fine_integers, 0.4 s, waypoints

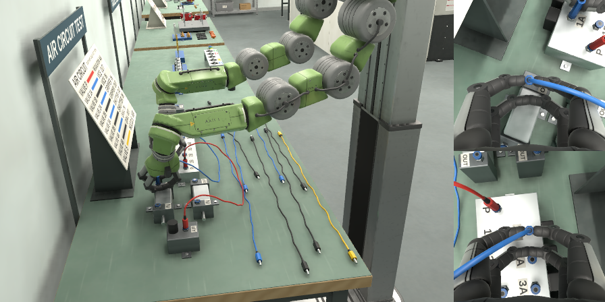R 629 -8 50, 7 46 -88, 99 -12 1, 7, tips 19 -11 130, 18 12 130, -18 5 129, -18 -5 130. L 663 163 54, 16 -45 -88, -95 -31 -1, 8, tips 18 12 129, 18 -12 129, -18 -5 130, -18 5 131. Base. Camera 614 1318 709, -12 -89 -44, -99 15 -4
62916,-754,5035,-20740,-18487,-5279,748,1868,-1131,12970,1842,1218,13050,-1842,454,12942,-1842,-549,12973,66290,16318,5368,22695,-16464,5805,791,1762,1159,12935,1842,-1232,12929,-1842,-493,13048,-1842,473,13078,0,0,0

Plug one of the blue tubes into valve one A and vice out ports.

62790,-907,4211,-20873,-18567,-4975,0,1868,267,12064,1842,-1034,11495,-1842,-1297,11542,-1842,1251,11523,66248,16349,4641,22773,-16477,5581,0,1763,608,12583,1942,-333,12425,-1842,457,12448,-1842,-477,12428,13,-5,1
